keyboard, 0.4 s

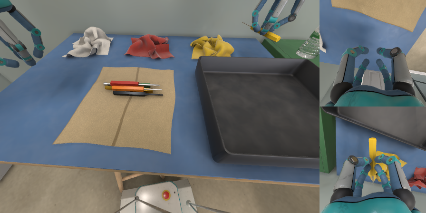R 305 138 397, -1 100 -1, -87 0 49, 14, tips 0 -13 121, 14 0 122, 0 14 122, -14 0 122. L -284 135 239, 0 100 0, 82 0 -57, 29, tips 0 21 123, 21 0 123, 0 -21 123, -21 0 123. Base. Head -9 52. Camera 253, 0 79 62, 100 0 0

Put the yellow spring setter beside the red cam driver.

R> a59 r1 s21 q15 x14 L> x1
